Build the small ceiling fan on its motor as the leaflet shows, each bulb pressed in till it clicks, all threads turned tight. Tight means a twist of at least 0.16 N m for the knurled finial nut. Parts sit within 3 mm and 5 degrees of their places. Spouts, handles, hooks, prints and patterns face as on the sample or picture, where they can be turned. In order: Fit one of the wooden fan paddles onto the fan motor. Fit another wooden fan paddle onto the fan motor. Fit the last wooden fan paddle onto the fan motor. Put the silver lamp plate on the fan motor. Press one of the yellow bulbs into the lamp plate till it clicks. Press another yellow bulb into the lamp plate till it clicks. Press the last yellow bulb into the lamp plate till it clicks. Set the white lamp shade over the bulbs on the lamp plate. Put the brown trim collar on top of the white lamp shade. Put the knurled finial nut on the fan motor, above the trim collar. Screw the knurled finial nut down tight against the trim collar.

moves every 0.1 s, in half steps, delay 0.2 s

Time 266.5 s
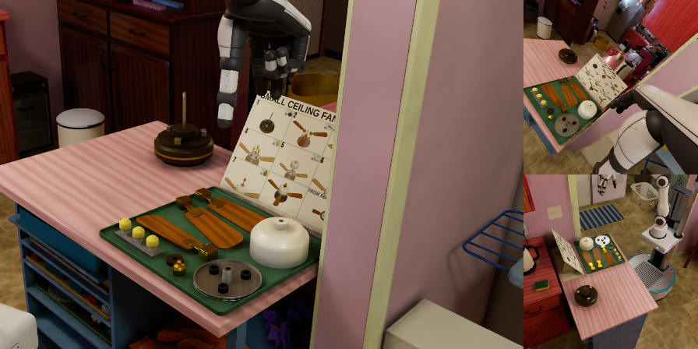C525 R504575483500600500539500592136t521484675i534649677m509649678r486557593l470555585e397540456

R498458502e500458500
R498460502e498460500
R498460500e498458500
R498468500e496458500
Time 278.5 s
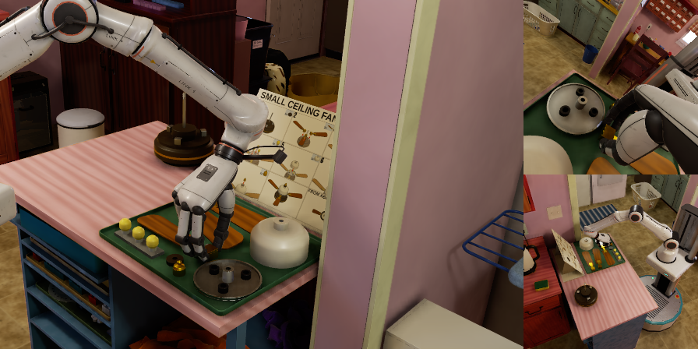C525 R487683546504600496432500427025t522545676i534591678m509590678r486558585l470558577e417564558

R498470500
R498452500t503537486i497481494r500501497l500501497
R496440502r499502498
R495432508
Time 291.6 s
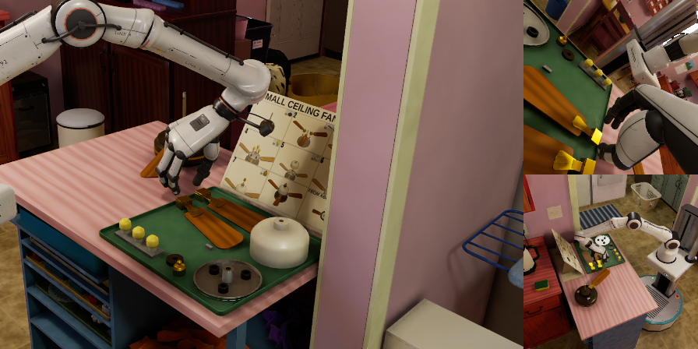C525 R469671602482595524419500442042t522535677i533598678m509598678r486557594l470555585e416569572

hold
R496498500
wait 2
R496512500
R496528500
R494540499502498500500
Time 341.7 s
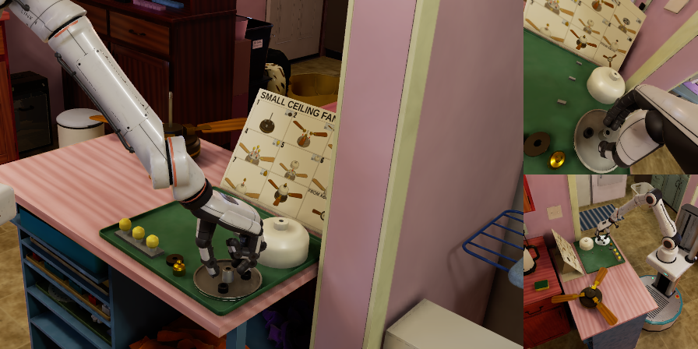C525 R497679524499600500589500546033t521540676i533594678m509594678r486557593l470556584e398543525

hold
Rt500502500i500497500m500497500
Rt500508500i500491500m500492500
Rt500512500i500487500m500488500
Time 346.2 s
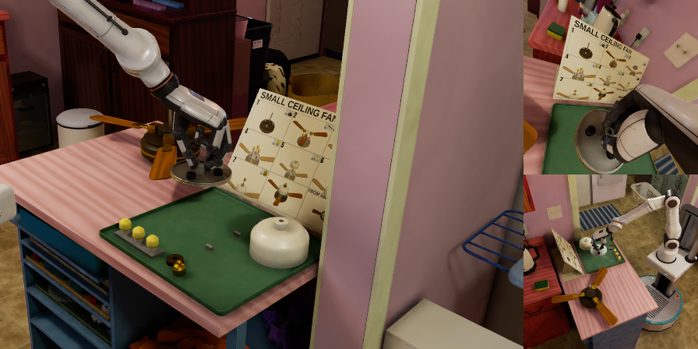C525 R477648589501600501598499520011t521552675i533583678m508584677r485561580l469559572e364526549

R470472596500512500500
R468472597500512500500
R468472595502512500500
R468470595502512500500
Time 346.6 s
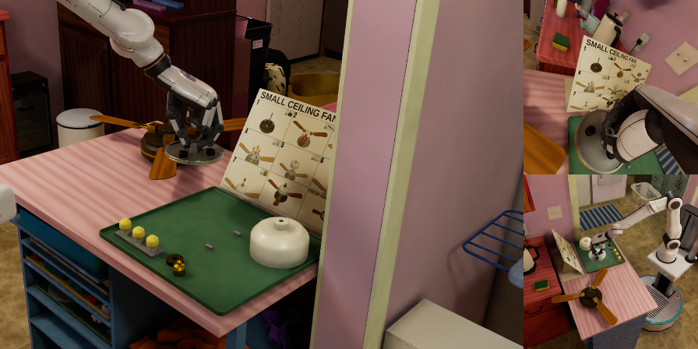C525 R471642609501600500599499511011t521552675i533583678m508584677r485561580l469559572e362526553

R468472597500510500500
R468472597500510500500
R468472597502512500500
R468470593502512500500
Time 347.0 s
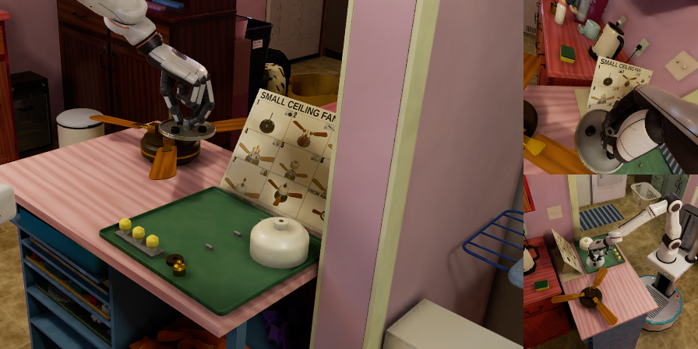C525 R465637627502600500600498503011t521552675i533583678m508584677r485561580l469559572e363527558

R468470595502510502500
R468472597502510502500
R468472597500510500500
R468470593500512500500
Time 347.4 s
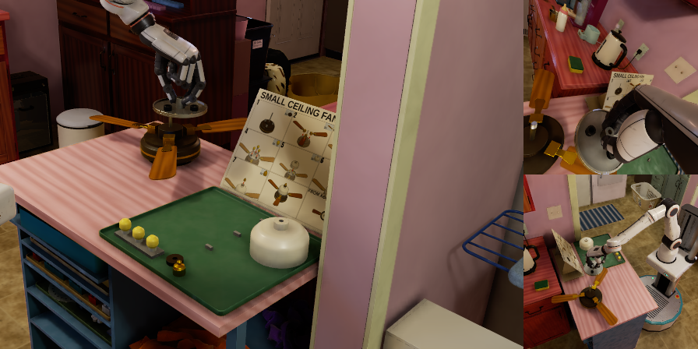C525 R458630652502600501600498493011t521552675i533583678m508584677r485561580l469559572e366532572

R468472595502512500500t501532486m500483492
R471482590502510500500
R477496572502508500500
R488516539
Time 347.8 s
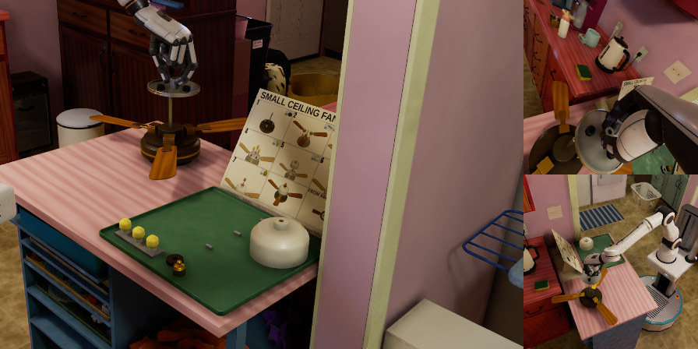C525 R451625674502600501599498483011t520552675i533583678m508584677r485561580l469559572e368539586

R495524514
R500514500502500500500
hold
hold
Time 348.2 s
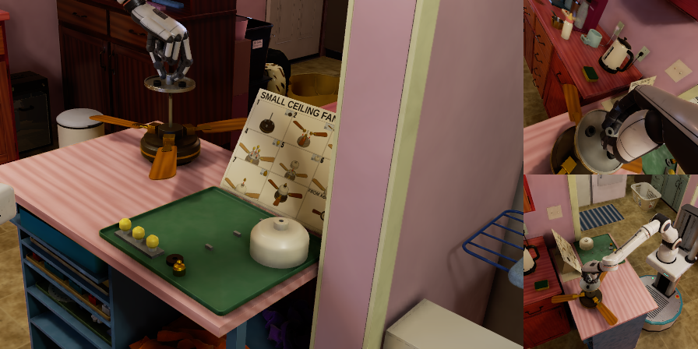C525 R448628682502600501598498480011t520551675i533583678m508584677r485561580l469559572e368543591

hold
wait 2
R501498494
hold
hold
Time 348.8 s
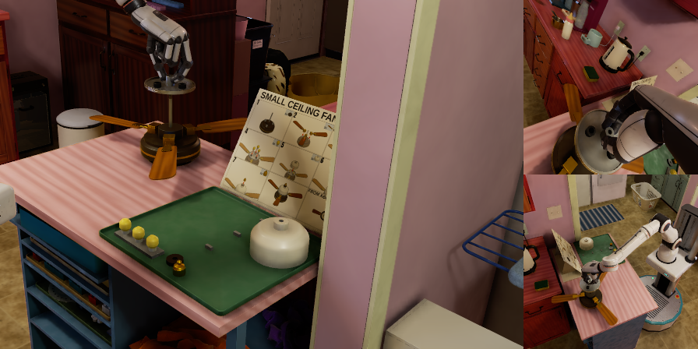C525 R448628682502600501598498480011t520551675i533583678m508584677r485561580l469559572e368543591

hold
R500506498500504498500
R502516498
R500520498500502498500
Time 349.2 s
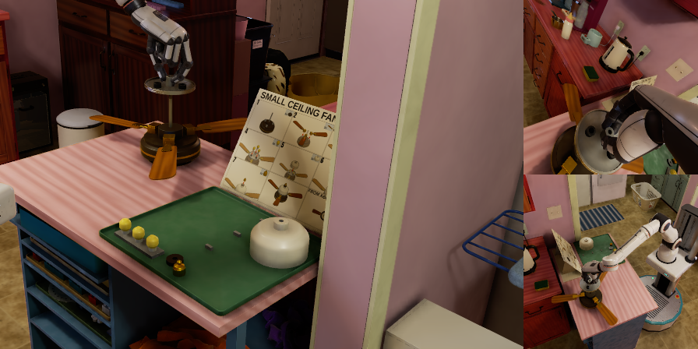C525 R449628681503600501598498480011t520551675i533583678m508584677r485561580l469559572e368543591

R500518498
R498514498
R498512498
hold
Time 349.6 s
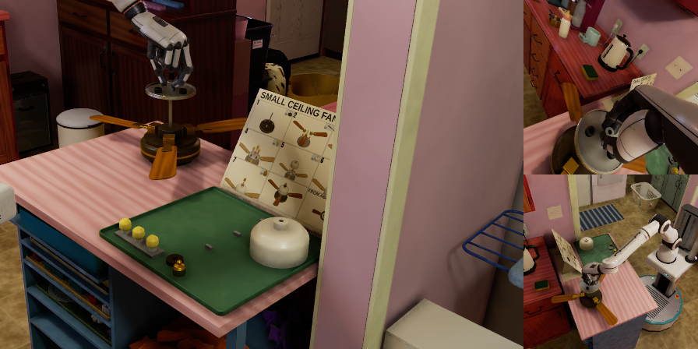C525 R449632682504600501598497478011t520551675i533583678m508584677r485561580l469559572e369544592

R500500498
hold
hold
R500512498
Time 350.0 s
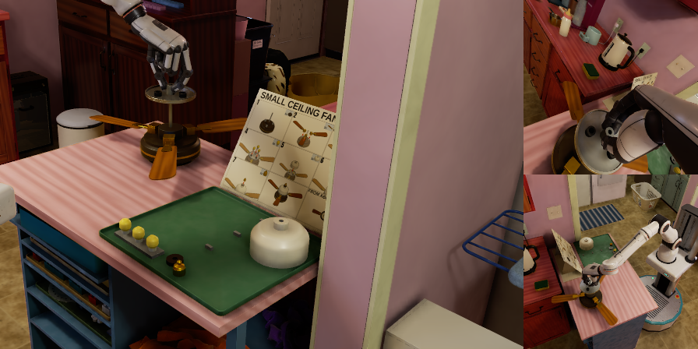C525 R449634682504600501598497478011t520551675i533583678m508584677r485561580l469559572e369544593

R500530498
R500548496500502500500
R500558496
R500564496
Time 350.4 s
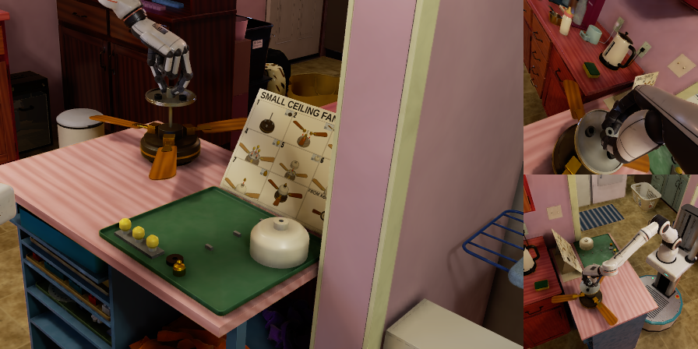C525 R449638682504600501598497478011t520551675i533583677m508584677r485561580l469559572e369545593

R500560496
R500548496
R500534496
R500522496
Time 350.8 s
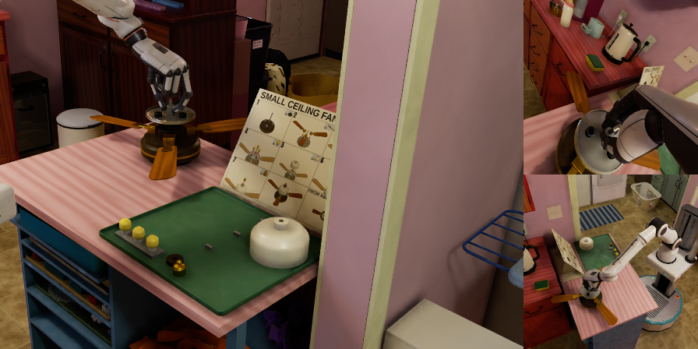C525 R449653682503600501597497478011t520551675i533583677m508584677r485561580l469559572e371549598

R500518496
R500510498
hold
hold
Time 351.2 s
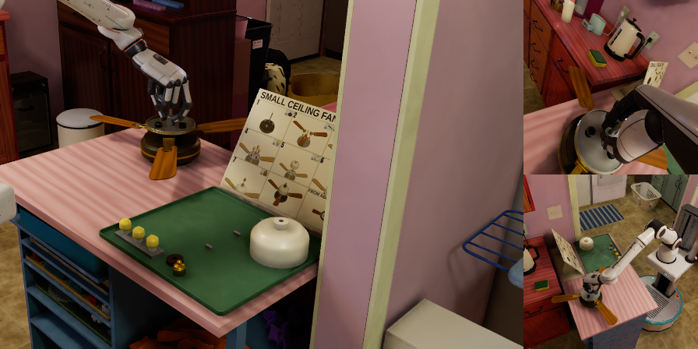C525 R449658682504600501597497478011t520551675i533582677m508584677r485561580l469559572e372550599

Rt502525491i498486495m500487494
Rt501509497i499495498m500495498
Rt500499500i500501500m500501500
Rt500499500i499502500
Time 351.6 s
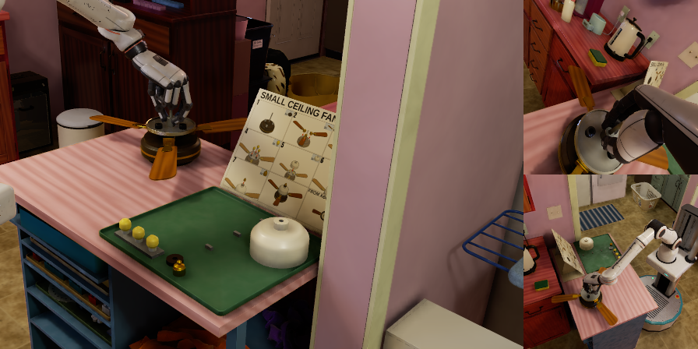C525 R449658682504600501597497478012t520551675i534582677m509585677r485561580l469559572e372551599

Rt500499500i500502500m500502500
Rt500498500i500502500m500502500
Rt500495500i500505500m500505500r500499502l500499502
Rt501494500i500506500m500505500r500500505l500500504
Rt501496501i500504500m500503500r500498505l500499505
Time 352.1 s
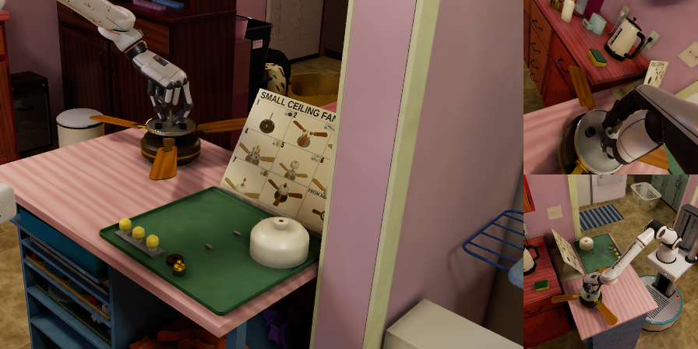C525 R449658682504600501597497478018t520547675i534586678m509588677r485561580l469559572e372551599

Rt501498501r501496506l502497508
Rt501499501r501497506
Rr500498505l501499503
Rl500500503
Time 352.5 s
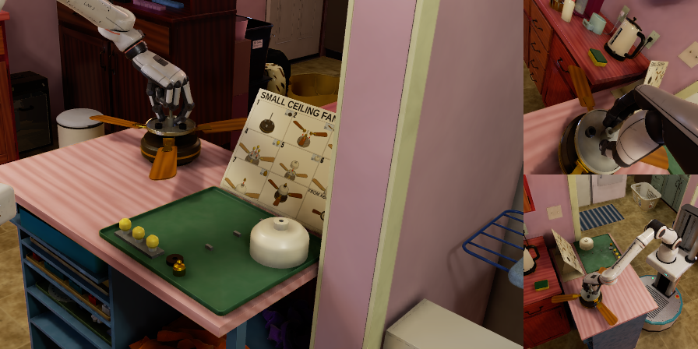C525 R449658682504600501597497478027t520542676i534591678m509592677r486557587l469557580e372551599

Rr500500503
Rr500500503
R500496498t500497500i500503500m500503500l501499501
R498480496r500501502
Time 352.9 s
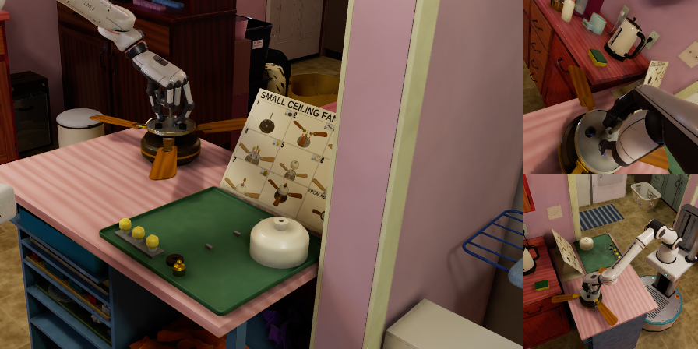C525 R449658682504600501597497478028t521542677i534591678m509592677r486556592l469556584e372551599

R499462492500502500500
R499456466500510500500
R500466436500522500500
R499484411500532502500
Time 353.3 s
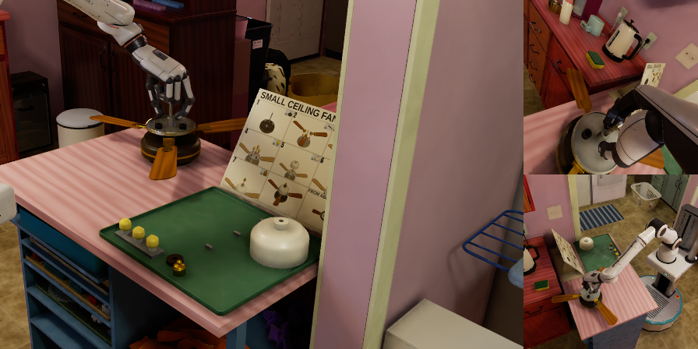C525 R449653680504600501597497476034t521539677i534593678m509594677r486557594l470555585e371549597

R498504399500536502500
R500516396498538502500
R500516398498538502500
R499516393498538502500
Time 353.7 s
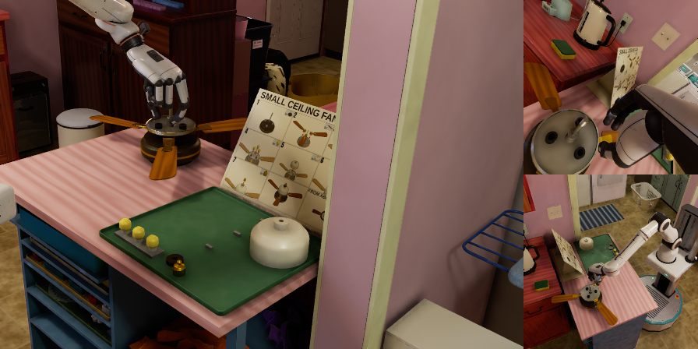C525 R449651661504600501589498454034t521539677i534594678m509595677r486557594l470555585e370542590

R499514393498538502500
R499514393498538502500
R498514395498538502500
R499514393498538502500
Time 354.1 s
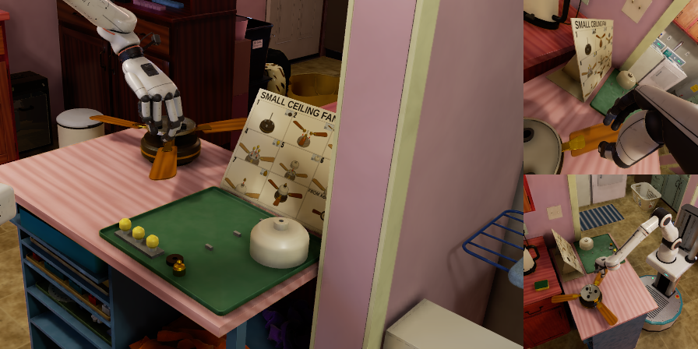C525 R448655639503600501572499431034t521539677i534594678m509595677r486557594l470555585e370538583

R499516393498538502500
R498514395498538500500
R498514395498538500500
R498514395498538502500
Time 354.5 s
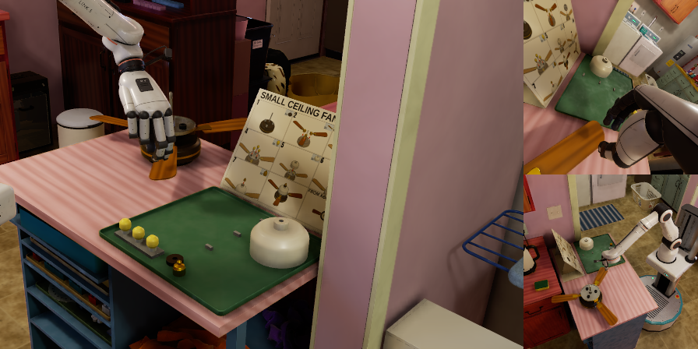C525 R448658616502600501550500413034t521539677i534594678m509595677r486557594l470555585e372535576

R498514395498538502500
R499516393498538502500
R498514395498538502500
R498514397498538500500
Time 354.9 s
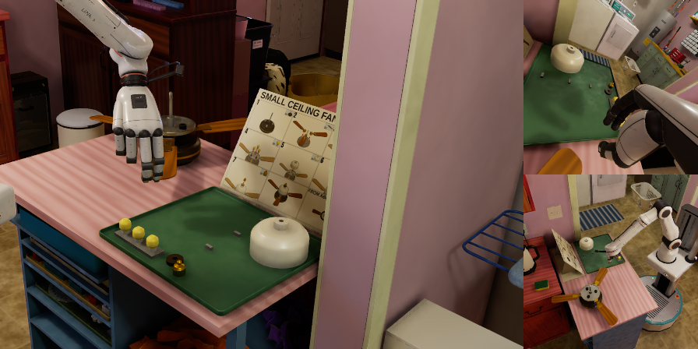C525 R448662590501600500519500402034t521539677i534594678m509595677r486557594l470555585e374533568

R498514395498536500500
R498514399498534502500
R499512409498532500500
R498508436498524500500
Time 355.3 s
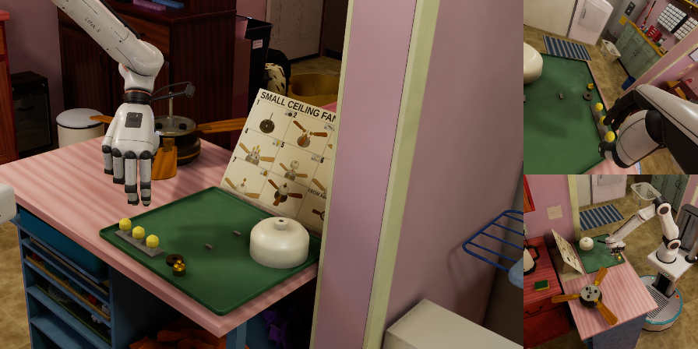C525 R448665567501600501492501400034t521539677i534594678m509595677r486557594l470555585e378532561

R500504458498516500500
R500502480498508500500
hold
hold
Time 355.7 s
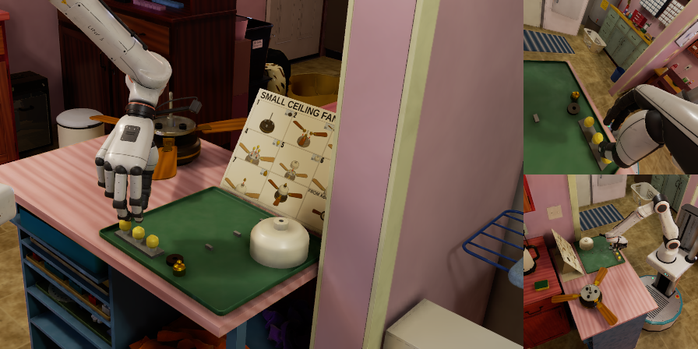C525 R448667557501600501479501402034t521539677i534594678m509595677r486557594l470555585e380532558

hold
hold
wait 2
R498500502
hold
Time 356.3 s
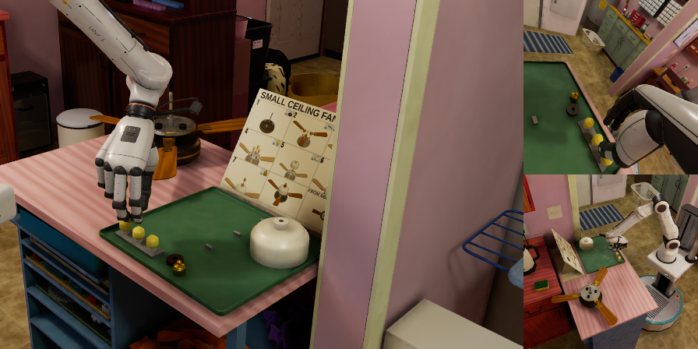C525 R448667557501600500479500402034t521539677i534594678m509595677r486557594l470555585e380532558

hold
hold
R500514500
R500530500
R500542502
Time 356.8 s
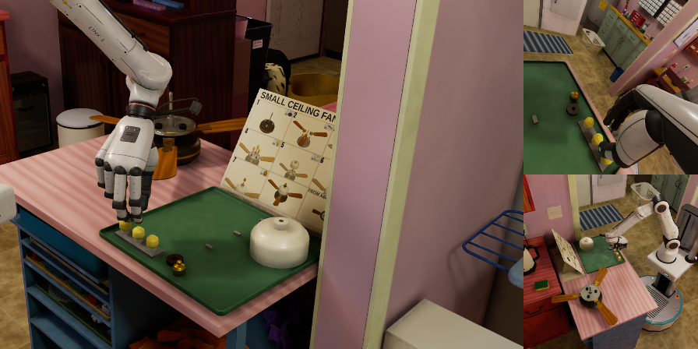C525 R447667557501600500479500402034t521539677i534594678m509595677r486557594l470555585e381533559

R500544502
R498538500
R498526498
R498512498
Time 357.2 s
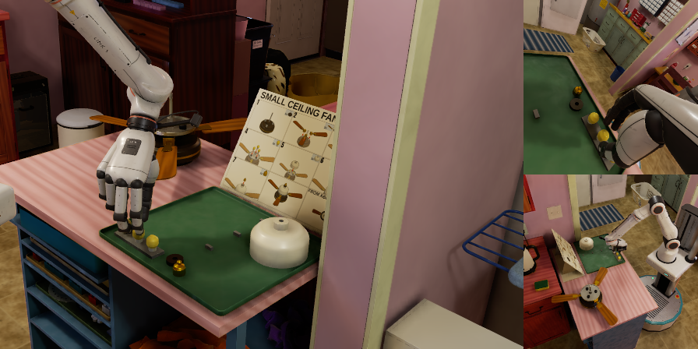C525 R448676558500600500479500402034t521539677i534594678m509595677r486557594l470555585e386537561

R498502500
hold
Rt500504500i500499500m500498500
Rt500509500i500493500m500493500
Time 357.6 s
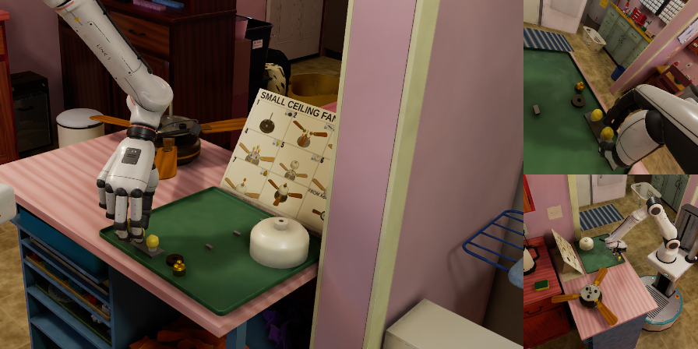C525 R448679558501600500479500402034t521539677i534594678m509595677r486557594l470555585e387537562

Rt500512500i500489500m500489500
Rt500505500i500490500m500489500
Ri500499500m500496500
Rt501508497i499498499m500499499r500500499
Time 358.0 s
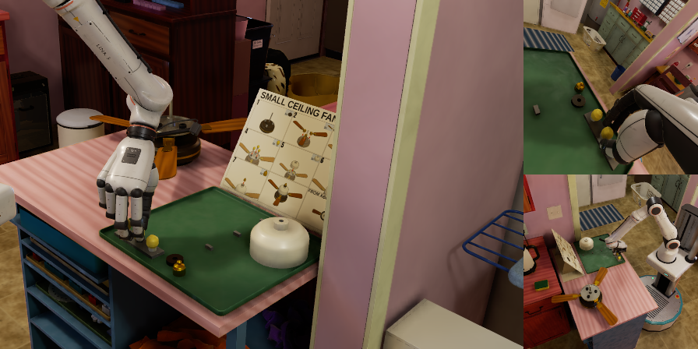C525 R448679558501600500479500402018t521547677i534587678m509586678r486557594l470555585e387537562

Rt503524492i498492497m500494496r500500496l500501497
Rt503528490i498488496m500490495l501501496
Rt503527490i498486495m499488494r500500496
Rt503527490i497485494m499487494r500500496l501501496
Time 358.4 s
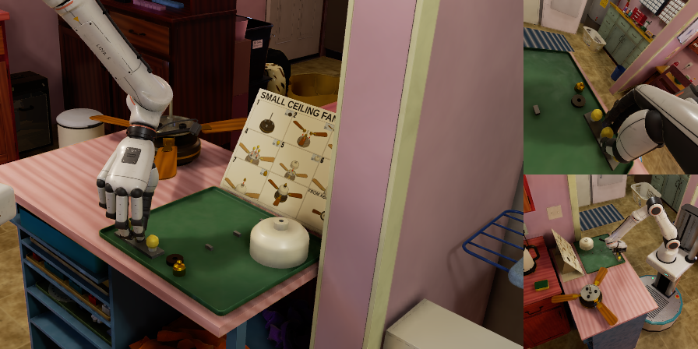C525 R448679558501600500479500402015t521549676i534587678m509586677r486557592l470556583e387537562

Rt503527490i497484495r500500496
Rt503528490i497484495r499500496l501501497
Rt504529489r499501496l500501497
R498496500t504530488i497483494m500487494r500501496l500501497
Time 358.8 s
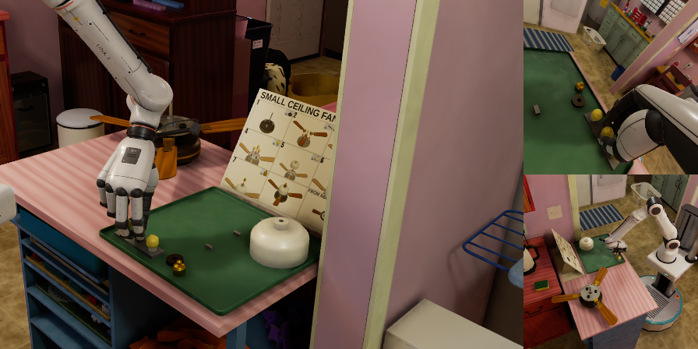C525 R448679558501600500479500402014t521550676i534586678m508585677r486557587l470557579e387537562

R498484500t504531488m500486494r500501496l500501497
R500466500r500501497l500501497
R500448504
R497438508i497482493r499502498l500501498
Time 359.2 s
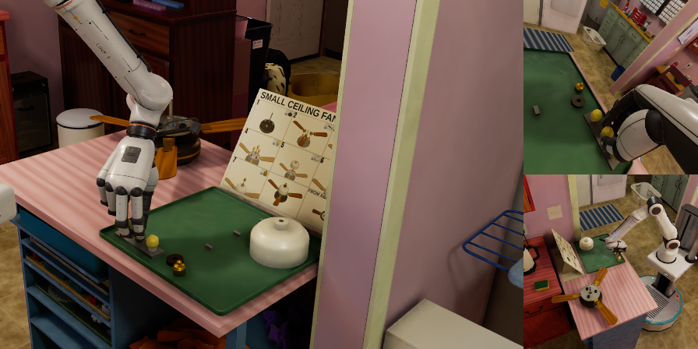C525 R448677558501600500479500402014t521550676i534586678m509585677r486558582l470558574e385536561

R497448512500498500500t504534486i496481493m499484493
R499466514
R499484510r500502499
Rm499485493
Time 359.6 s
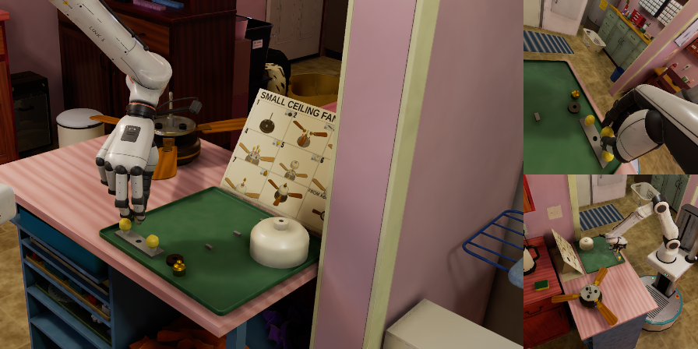C525 R447665560501600500480500402014t521550676i534586678m509585677r486560580l469559572e379532559

R498500500
Rt504533487
R498498504
R496496516500496500500
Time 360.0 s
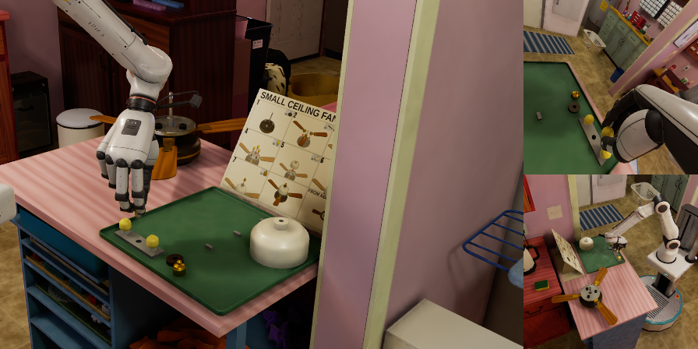C525 R448664560501600500480500402014t521550676i533586678m508585677r486561579l469560572e379532559

R497492534500494500500
R496488560500490500500t504532487i497482493m500486493
R494486580500486500500
R493484592500484500500
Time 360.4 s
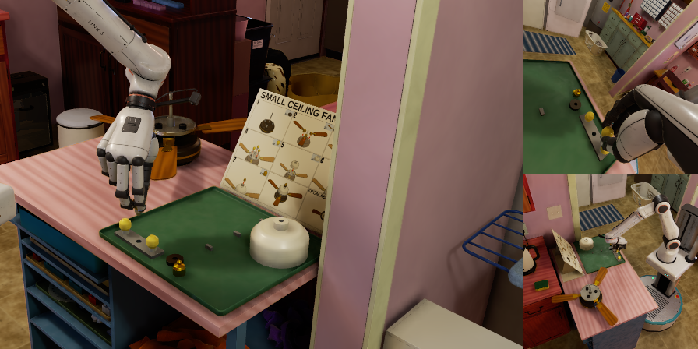C525 R447663566501600500483500401014t521550676i533586678m508584677r486561579l469560572e378532561

R494482600500482500500
R494482600500482500500
R494482598502484500500
R492482598502484500500
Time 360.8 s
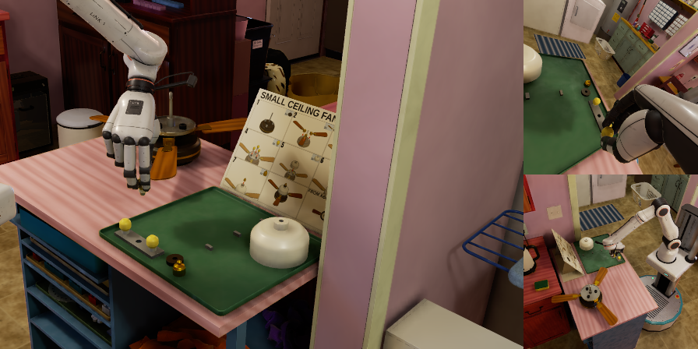C525 R446659587501600498496499400014t521550676i534586678m508584677r486561579l469560572e377535569

R492482598502482500500
R494482598502482500500
R494482596502484500500
R494482600502484500500
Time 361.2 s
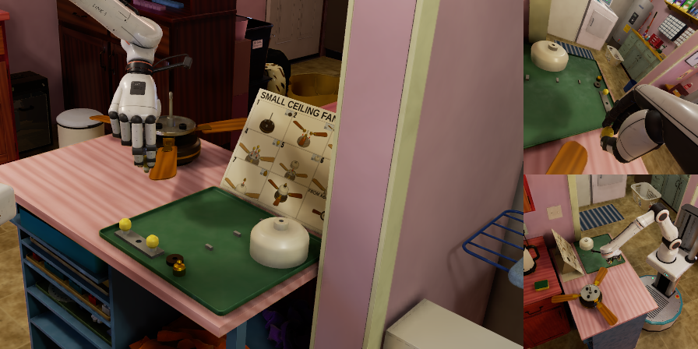C525 R445655609501600498508498400014t521550676i534586678m508584677r486561579l469560572e377538579

R494482600502482500500
R494482598502482500500
R494482596502482500500
R494482598502482500500
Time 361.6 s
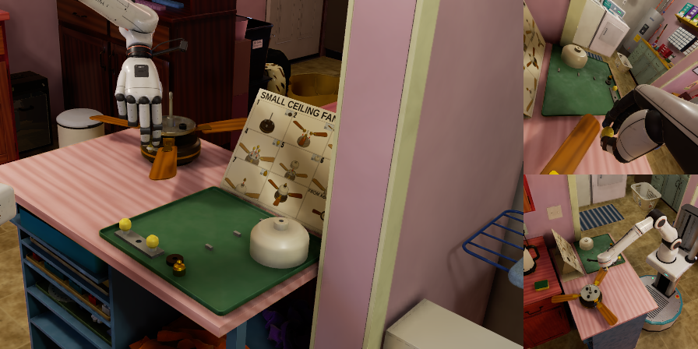C525 R444652629501600498519498402014t521550676i534586678m508584677r486561579l469560572e377543586

R494482598502482500500
R494482600504482498500
R494482598504482498500
R495482592502484500500
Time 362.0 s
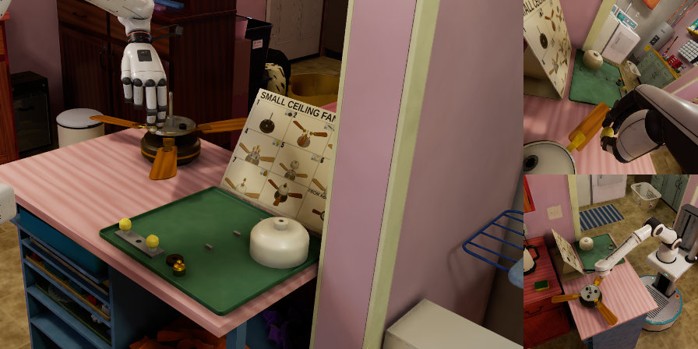C525 R442648654501600497534497406014t521550676i534586678m508584677r486561579l469560572e376554600

R498484582502486500500
R498488560502490498500
R500492536502492498500t503532487i497481493
R502494516
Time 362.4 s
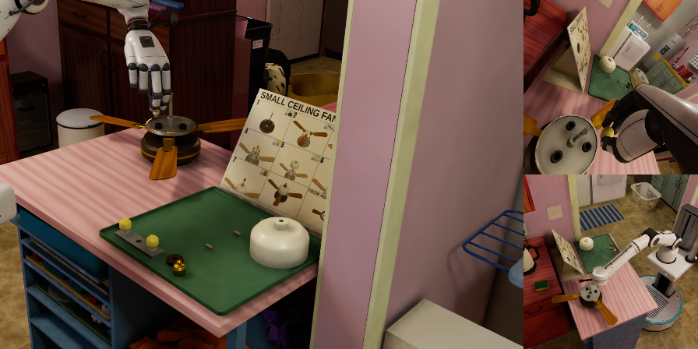C525 R441645671501600497543497410014t521550676i534586678m508584677r486561579l469560572e376564609

R502498502
hold
R500498498502500500500
R500500498
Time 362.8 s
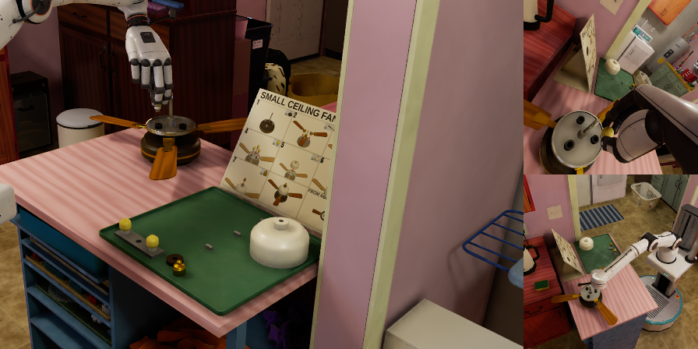C525 R441644677502600498546497411014t521550676i534586678m508585677r486561579l469560572e376568611

R503516494
R505532490502500500500
R505538492
R500534496
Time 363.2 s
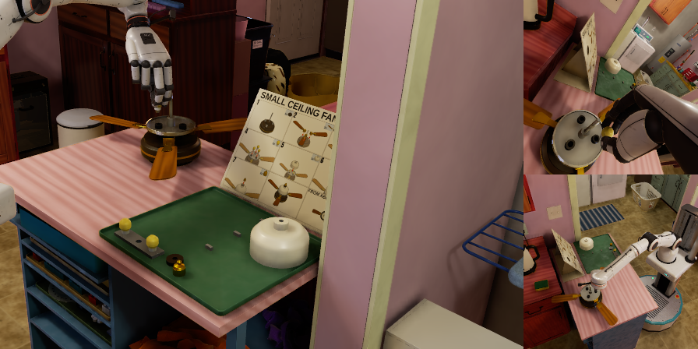C525 R441647676502600499546498411014t521550676i534586678m508585677r486561579l469560572e377568611

R498530498
R500522498500500498500
R498510498
R498502498
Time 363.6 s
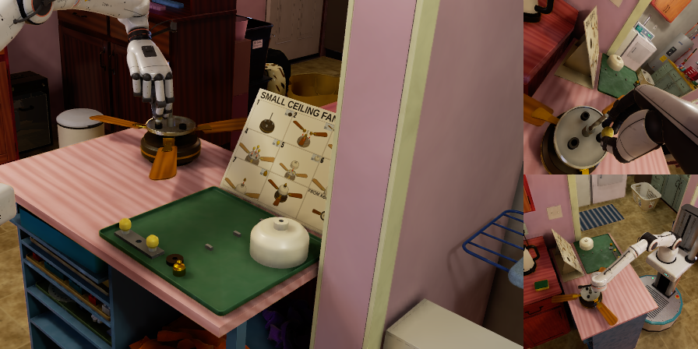C525 R442654676502600499546499411014t521550676i534586678m508585677r486561579l469560572e377569612

hold
hold
R500512498
R500522498
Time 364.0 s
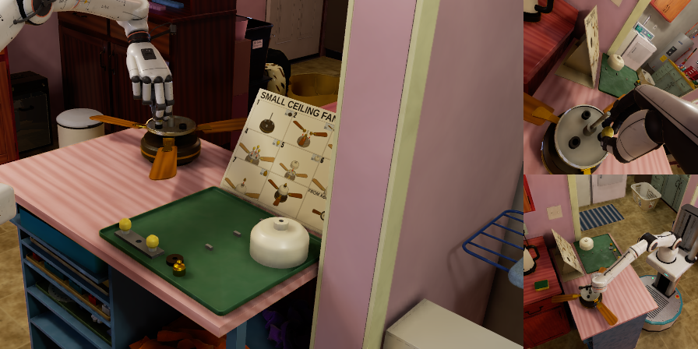C525 R442655676502600499546498411014t520550676i534586678m508585677r486561579l469560572e377569612

R498530498
R498538496t505535486i497482494m500485494
R498538496t506536485i496482493m500484493
R500534496t506537484i496481493m500483493
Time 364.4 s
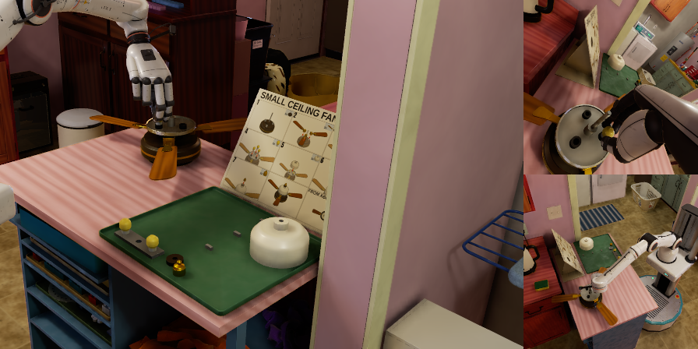C525 R441655676503600500546498411013t520551675i534585678m508585676r486561579l469560572e377570612

R502522496
R500508496
R500496496
R500486496
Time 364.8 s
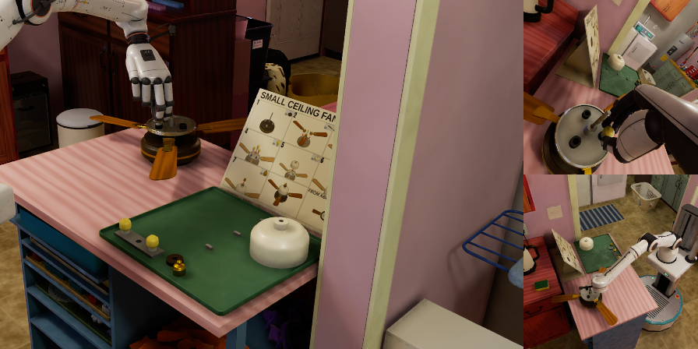C525 R441655676503600500546498411013t520551675i535585678m509585677r486561579l469560572e377570612

R500484496
Rt505535485i496481493
hold
Rt505534486i496482493m499484493
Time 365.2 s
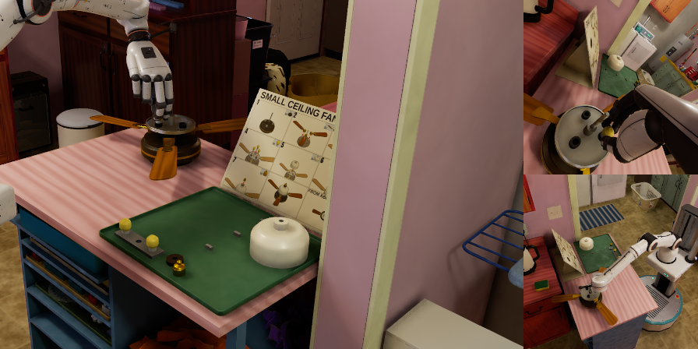C525 R441654676502600499546498411013t520551675i535586678m509585677r486561579l469560572e377569612

hold
R500500498500502500500
R500502500500504500500
R500504500500504500500
R498502498500504500500
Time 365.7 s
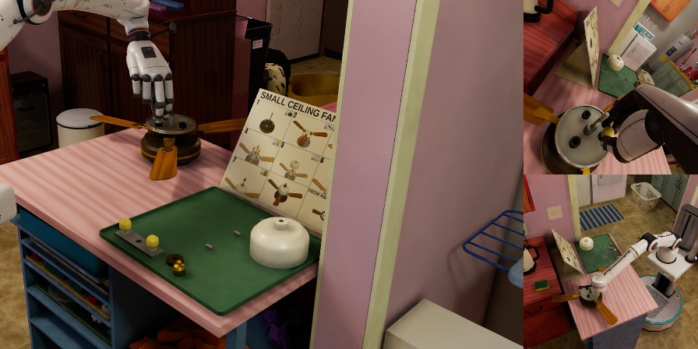C525 R441654676502600499546498411013t520551675i535586678m508585677r486561579l469560572e377569612

R498502498500504500500
R498502498500504500500t503525490i497487495m500488495
Rt501509498i499495499m500496499
Rt500499500i500501500m500501500
